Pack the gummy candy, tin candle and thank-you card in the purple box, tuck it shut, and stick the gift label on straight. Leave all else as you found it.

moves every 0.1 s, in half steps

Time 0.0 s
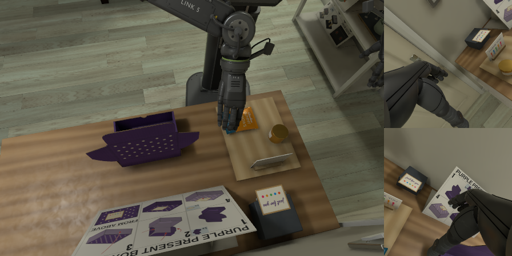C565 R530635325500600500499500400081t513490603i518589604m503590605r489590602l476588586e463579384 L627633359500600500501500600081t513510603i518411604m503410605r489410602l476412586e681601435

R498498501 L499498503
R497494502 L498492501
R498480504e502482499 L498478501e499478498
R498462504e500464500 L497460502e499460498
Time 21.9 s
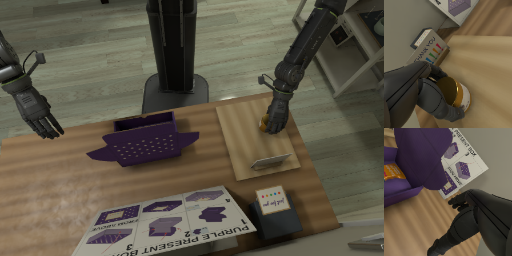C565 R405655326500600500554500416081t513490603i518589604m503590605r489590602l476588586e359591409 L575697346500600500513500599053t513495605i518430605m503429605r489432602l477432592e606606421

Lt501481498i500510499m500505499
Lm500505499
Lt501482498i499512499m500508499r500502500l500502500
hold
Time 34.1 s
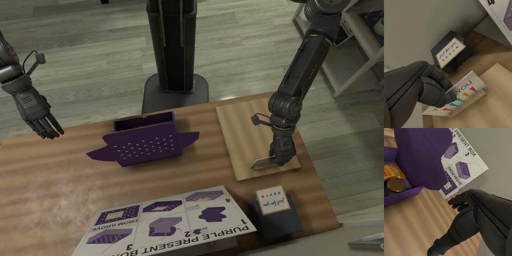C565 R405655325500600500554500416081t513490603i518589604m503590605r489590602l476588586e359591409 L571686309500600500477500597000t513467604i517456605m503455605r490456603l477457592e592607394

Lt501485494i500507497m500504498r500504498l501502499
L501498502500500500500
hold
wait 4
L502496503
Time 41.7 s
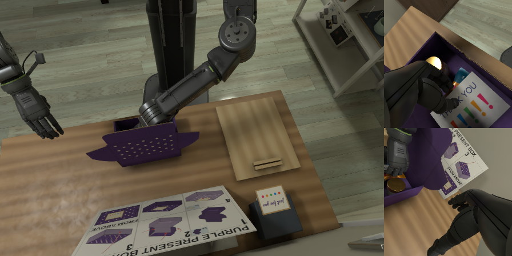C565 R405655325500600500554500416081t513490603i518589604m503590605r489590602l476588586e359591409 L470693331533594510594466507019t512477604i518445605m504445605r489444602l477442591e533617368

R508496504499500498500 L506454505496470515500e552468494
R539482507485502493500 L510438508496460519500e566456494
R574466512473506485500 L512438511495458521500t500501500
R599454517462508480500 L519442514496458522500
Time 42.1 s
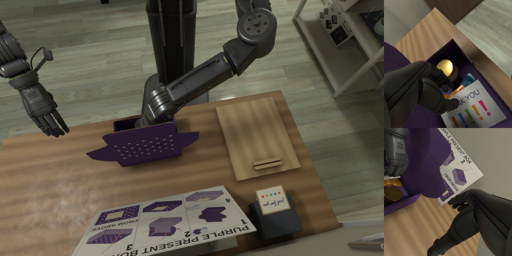C565 R412651326505599490552489415081t513490603i518589604m503590605r489590602l476588586e358591410 L471683332520597512593477530021t512478604i518444605m504444605r489443602l477441591e544610367

R609452517461508478500 L529450517496458522500
R612452518460506477500 L539458517498458521500
R612454518460506477500 L547466519498458521500
R611454516459506475500 L555472520496458522500
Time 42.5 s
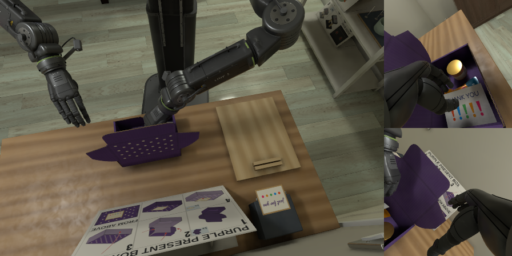C565 R432643328517593466545462419081t513490603i518589604m503590605r489590602l476588586e358595411 L477676335504599513584490553022t512478604i518444605m504444605r489443602l477441591e558605369

R610456512457508476500 L559476523496458522500
R608462501457508476500 L562478523496458522500
R607472490456508475500e542566437 L563480525498458521500
R604484472457508473500 L562480523498458521500
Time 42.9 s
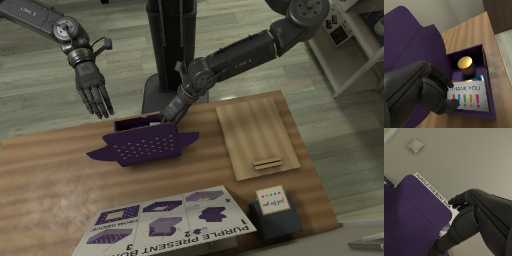C565 R451637327527578443534437430081t513490603i518589604m503590605r489590602l476588586e362605403 L488672339487599509568502573022t512478604i518444605m504444605r489443602l477441591e574606377

R602496457457508473500 L562480523496458519500
R598506448460508477500 L561480521495458521500
R588516447459508479500 L560478520495458521500
R565532458464506483500e576584465 L556476515496460522500
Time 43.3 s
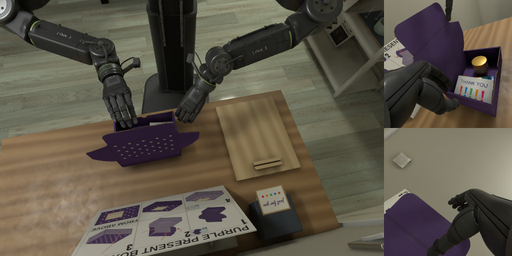C565 R467637317534558426521418447081t513490603i518589604m503590605r489590602l476588586e376620391 L498668342474596501546512588022t512478604i518444605m504444605r489443602l477441591e587611389

R538548474472504488500 L552472508496460522500
R516554491474504491500 L547468502496458519500
R502552506474502494500 L543464495496458519500
R495540518467502494500 L538460488496458519500
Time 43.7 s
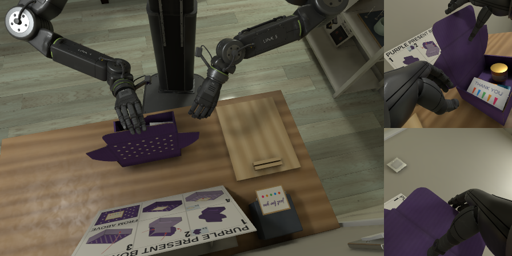C565 R471645315535543417516410460081t513490603i518589604m503590605r489590602l476588586e383632391 L506663341463592490520518596022t512478604i518444605m504444605r489443602l477441591e594613399

R494532526461500493500 L535458481495458521500
R494530531457500491500e520540515 L533458477495458521500e511498516
R494536531457500491500 L530458472495458521500
R494548526466500492500i500495502 L521466466495458521500
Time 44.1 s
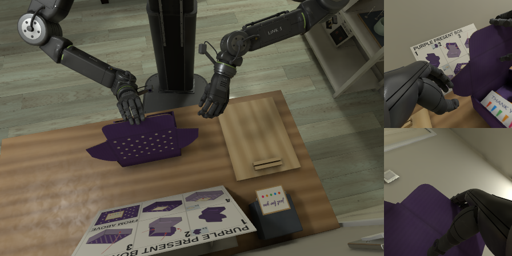C565 R470649320537518409510402485081t513490603i518596601m503591605r489592601l476588586e386639394 L512655336455587477493522597022t512478604i518444605m504444605r489443602l477441591e597613402

R494560523478500496500i500492503 L512476460495458521500
R495570518494500499500i500489505r500496501 L500490451495458521500
R496566515508500502500i500489504m500497500 L494498448495460521500
R494558516521500505500i500490503m500499500 L492502464496472515500
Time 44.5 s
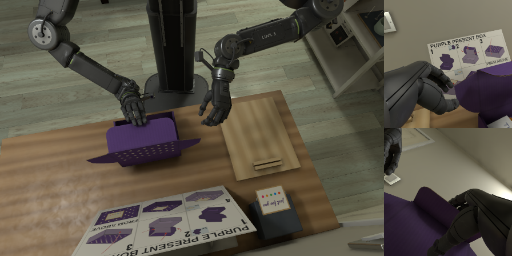C565 R469661323538515408509401488081t513490603i517587605m503589605r489590602l476588586e390645396 L512653327452580463466522592022t512478604i518444605m504444605r489443602l477441591e594618399

R494550519530500508500
R491540518538500510500
R491532516543500509500i500502499r500501500
R492524510546500510500i500504499e472480505
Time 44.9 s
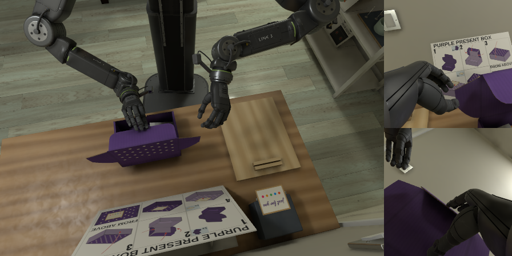C565 R468668326536537414515407466081t513489603i518582606m503589605r489590602l476588586e386644400 L512653326452579461462522590022t512478604i518444605m504444605r489443602l477441591e592620398

R492518513543500509500i500505498e472476502
R476498543532500507500i500505498e456472518
R459480574t500503501i500502499m500497500r500497500l500498501e438470540 L498498501
R441466584512500499500t500508501m500491500r500491500l500494503e429460551
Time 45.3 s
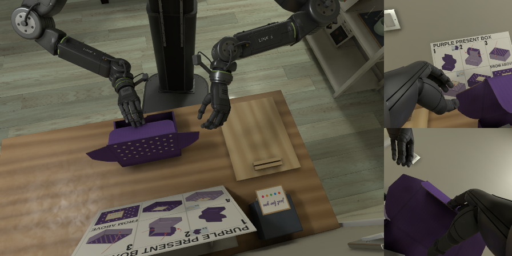C565 R463668335534553422518415450081t513491604i518585605m503588605r489589602l476587586e378640403 L512653326452579461463522590022t512478604i518444605m504444605r489443602l477441591e592620398

R430464565513500494500t500511501m500487500r500488500l500492504
R421466523522498490500t500512500m500500501r500488500
R415472486531498486500t500511500m500505500r500488500l500494503
R408474461539496486500t500512500m500507500r500488500l500491502
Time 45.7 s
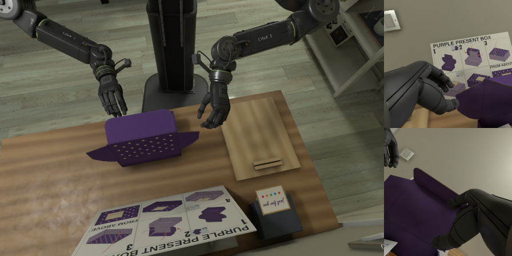C565 R449664338538562432514423438067t513505604i518584606m503585606r489573602l476578591e366630411 L511653326452579461463522590022t512478604i518444605m504444605r489443602l477441591e592620398

R405474454542496483500t500514500r500488500l501487502
R404474452542498483500t500513500i500503499r500488500l500486501
R406474451542498483500t500511500r500490500l500489500
R415476447542498483500t500504499i500498500m500497500r500517500l500514498
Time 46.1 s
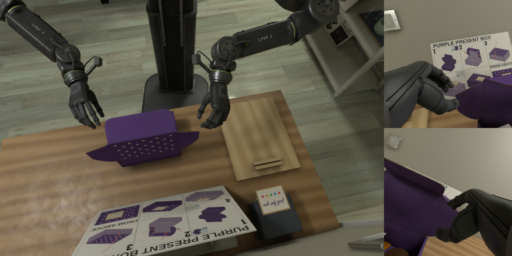C565 R433660330546574451509441420053t513520605i518584606m503587605r489559602l477563592e358617416 L511653326452579461463522590022t512478604i518444605m504444605r489443602l477441591e592620398

R428474440542498483500t500498500i500501500m500498500r500505501l500510500
R451474429544498482500t500502500i500496499m500493500r500494499l500498499
R473474419544496482500t500501500i500494499m500489500r500489499l500487500
R494472407542496483500t500502500i500492499m500488500l500489500
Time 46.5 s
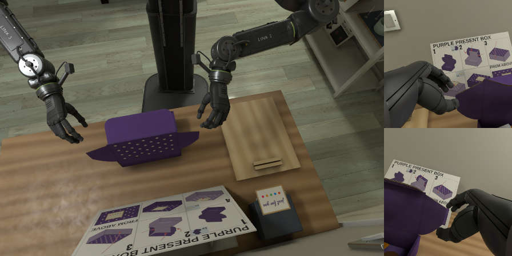C565 R425657317556578473506464407044t513521604i518577606m503577605r489560602l477563592e359606410 L511653326452579461463522590022t512478604i518444605m504444605r489443602l477441591e592620398

R500470405540498487500t500502500i500491499m500488500r500497500l500496500
R500474430527502494500i500489500m500488500l500496500
R498482465513502498500i500488500m500488500
R498492494i500488500m500488500
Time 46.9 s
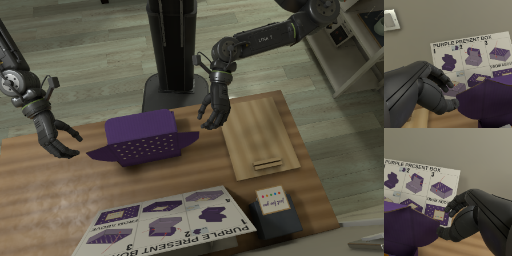C565 R426653306560578485505478403029t513522604i518564605m503563605r489558602l476559592e368590395 L512653326452579461463522590022t512478604i518444605m504444605r489443602l477441591e592620398

Rt500507498i500497499m500498499r500503500l500503500
Rt501520494i500492498m500497498r500501500l500501500
Rt500498500i500496500m500498500r500499500l500499500
Rt500502499i500495500m500496500
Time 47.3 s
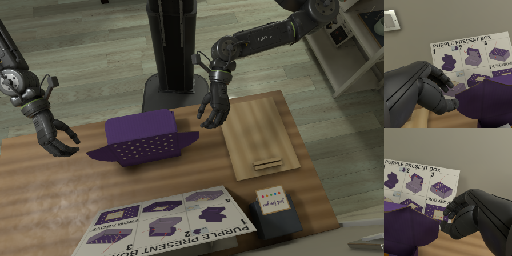C565 R425653307560579485505478403014t513531602i518557605m503558605r489558602l476559592e368590395 L511653326452579461463522590022t512478604i518444605m504444605r489443602l477441591e592620398

Rt499488503i500502501m500500501 L501500502
R502498503i500500501m500499501 L501500502
R502498503
Ri500499500m500499500
hold
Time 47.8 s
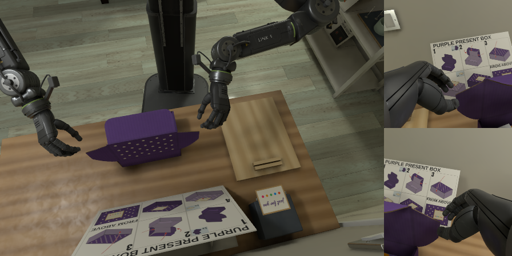C565 R426653307560579485505478403022t512522604i518556605m503556605r489557602l476558592e368590394 L511653326452579461463522590022t512478604i518444605m504444605r489443602l477441591e592620398

R501500502
hold
R506504498t500505500i500495500m500495500r500495500l500495500 L499506498501498504500t500495500i500505500m500504500r500505500l500505500
R515514494504500502500t501505499i500498500m500499500 L496520491499498516500
R525526490506500501500t500502500m500498500r500498500l501498500 L491532484498498518500m500504500
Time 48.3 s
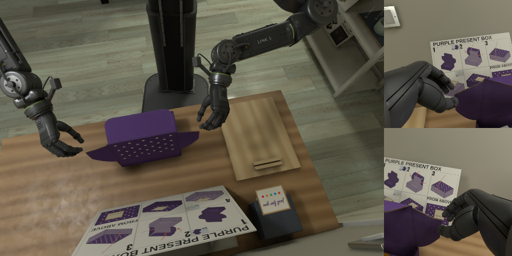C565 R427655306560579486505479402015t513526604i518554605m503554605r489553602l476554592e369590393 L511655325449576460461520590014t512474604i518448605m504447605r489447602l477446591e591621398

R529534490t500502500i500499500m500499500r500499500l501499500 L485538481499500516500t501496499i500503499m500501500e484524494
R529536492503502501500t501508498i500495499m500497499r500499500 L479538480t500499500i500501500m500501500e477522484
R528538495t500501500i500499500m500499500l500499500 L473534482t500497499i500502499e472524480
R523530499t500506498i500497499m500498499 L477526487t500494498i500503499r500504500l500503501e473532489
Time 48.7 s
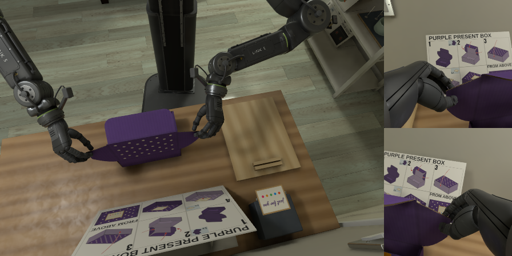C565 R432662304559580487504481402010t513530603i518551605m503552605r489552602l477554592e372594389 L507662321445573460460519590009t513471604i518450605m504448605r489448602l477446591e588625396

Rt499497501i500501500m500499500 L487514495t500501500i500499500r500501500l500500501e478546507
Rt500502500i500499500 Lt500503501e483558524
Rt501505498i500497499m500499499 Lr500498500e483564531
Rt500497501i500501501m500500501 Le478568535
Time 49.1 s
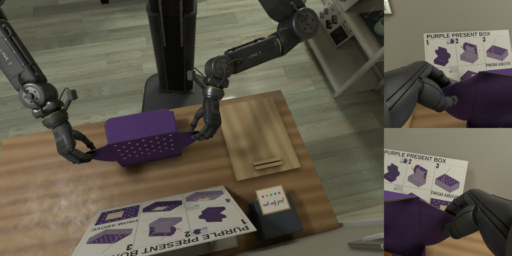C565 R433663304559580487504481402005t513533603i518549604m503551604r489552602l477554592e373597389 L506663320445574460460519590011t513472604i518449605m504448605r489448602l477446592e585634399

Rt500497502i500501501m500500501r500498500l500499500 L501500502r500501500l500502499e472570536
R499500506500506500500t499499502i500498501m500497501r500495500l500495500 L499500506498492501500t500496500i500504500m500504500r500505500l500506499e470562530
R499500513500516500500t500503500i500495500m500495500r500494500 L498500511498484501500e469546519
R501498519500524500500t500506500i500494500m500494500r500494500l500495500e486512515 L495500518500476500500t500496500i500504500m500504500r500505500l500504500
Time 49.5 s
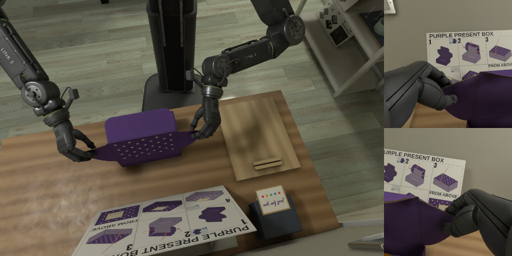C565 R433663305558580484499481402004t513531605i518548606m503548606r489547602l477549592e372598390 L506663321447573457455519587005t513470604i518452605m504452605r489452602l477452591e580644404

R502498521503528501500t500505500i500494500m500494500r500494500l500495500e489512512 L492498520501472502500t500496500i500504500m500504500r500505500l500504500
R505498521503532501500t500505500i500495500m500495500r500499500l500495500e491512511 L489500520503468501500t500496500i500504500m500504500r500503500l500504500
R506498520503536501500t501505498i500497499m500498499r501498499l500494500e492518510 L486498515503466501500t500497500i500505500m500504500r500499500
R509498520503540501500t502512495i499495497m500498498r501496498e499516503 L470490513499466503500t500498499i500501500m499500500r500502499l500503500e376594534
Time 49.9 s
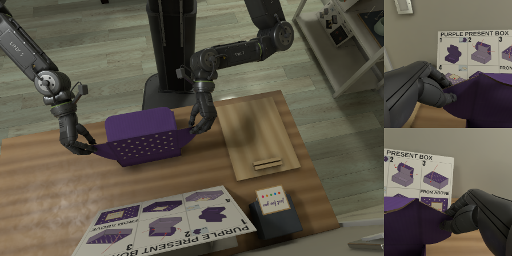C565 R433663308554580474479483404000t512533605i518544606m503545606r489545603l477543592e370600393 L504663323456574449439517578000t512468605i518456606m504455606r489453603l477456591e574650404

R511498519503540501500t503518491i499492495m500496496 L479494512501462502500t501492497i499503498m500501499r501503499e309634585
R511498519506542501500i499493496r500497498 L491502516506458501500t503485494i499506497m500503498r501505498e272624610
R511496519506542501500t503520492i499491496m501494498r501496499l500498500 L498508518509454499500t504483493i499507496m500505497e278576597
R509496516503532501500t501511497i500495499m501496499r501498499l500499500 L499506516506464498500t502491497i500504499m500502499r500503499e331534565
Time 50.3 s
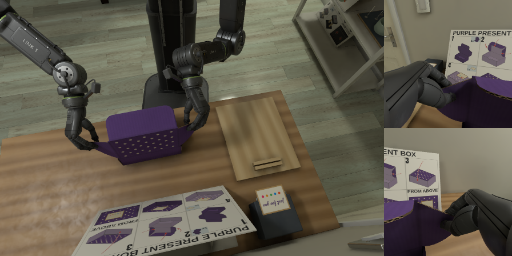C565 R434663310545581463456485412000t512534604i517543605m503546606r489546603l477541592e371602391 L501662325467575442423514562000t512466604i517457604m503455605r489453603l477457591e540670419

R505498507500508500500t500501500i500499500m500499499r500499500l500501500 L503504508502488499500t499500500i500500501m500500501r500501500
R501500497497484499500t500499500i500501500m500500499r500500499l500502500 L509504499497510499500t499502500i500498500m500499500r500499500l500498500
R498502489497472499500t500498500i500502500m499501499r500501500l500503500 L513504494494524499500t499502500i500498500m500498500r500499500l500497500
R498500489497466499500t500498499i500503500m500501499r500501500l500503500 L513502494494528499500t500502500i500497500m500497500r500498499l500497500
